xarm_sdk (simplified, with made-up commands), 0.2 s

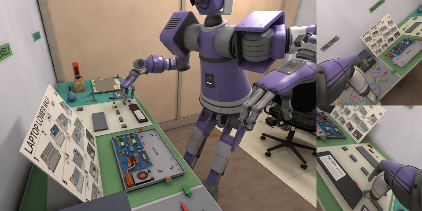R 241 -452 67, 0 1 -100, 100 6 1, 18, tips 15 24 125, 15 70 126, 6 43 74, -10 40 66. L 324 382 317, 0 0 -100, -90 44 0, 96, tips 15 12 123, 21 -106 124, 4 -106 125, -13 -107 122. Base. Camera 750 538 528, -54 -72 -43, -80 60 -1
right.set_servo_cartesian([240.8, -451.9, 67.5, 179.7, -0.8, 93.5])
right.set_gripper_position(156)
right.move_thumb(15.1, 23.9, 124.6)
right.move_index(15.3, 69.8, 125.9)
right.move_middle(5.8, 43.2, 74.5)
right.move_ring(-10.0, 40.2, 66.0)
left.set_servo_cartesian([323.9, 381.5, 316.7, 179.9, -0.1, -115.8])
left.set_gripper_position(850)
left.move_thumb(15.1, 12.0, 123.1)
left.move_index(21.1, -105.7, 124.2)
left.move_middle(4.0, -106.2, 125.3)
left.move_ring(-12.5, -106.9, 121.5)
base.move(0.0, 0.0, 0.0)

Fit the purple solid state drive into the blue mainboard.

right.set_servo_cartesian([210.6, -495.0, 53.5, 179.8, -0.3, 84.0])
right.move_thumb(15.2, 23.9, 124.7)
right.move_index(15.1, 69.7, 125.9)
right.move_middle(5.7, 43.2, 74.6)
right.move_ring(-10.0, 40.0, 66.6)
left.set_servo_cartesian([324.0, 381.4, 316.6, 179.9, -0.1, -115.8])
